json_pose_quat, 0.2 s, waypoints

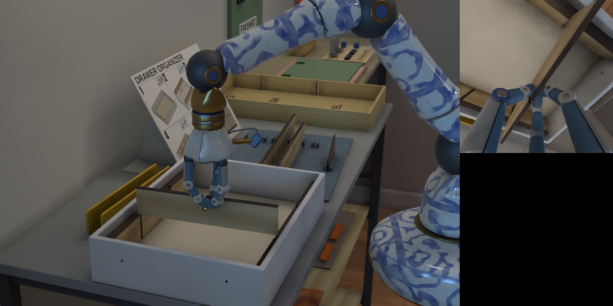R 545 154 128, -1 0 -100, 24 97 0, 0, tips 0 -10 145, 4 5 145, -5 5 144. Camera 368 1355 696, 11 -93 -36, -99 -12 0
{"arm": {"position": [0.545, 0.154, 0.128], "rotation": [0.007, -0.121, -0.993, 0.000], "gripper": 0.000, "thumb": [0.000, -0.010, 0.145], "index": [0.004, 0.005, 0.145], "middle": [-0.005, 0.005, 0.144]}}

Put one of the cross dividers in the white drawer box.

{"arm": {"position": [0.545, 0.154, 0.120], "gripper": 0.042, "thumb": [0.000, 0.022, 0.120], "index": [-0.028, -0.020, 0.109], "middle": [0.028, -0.016, 0.108]}}
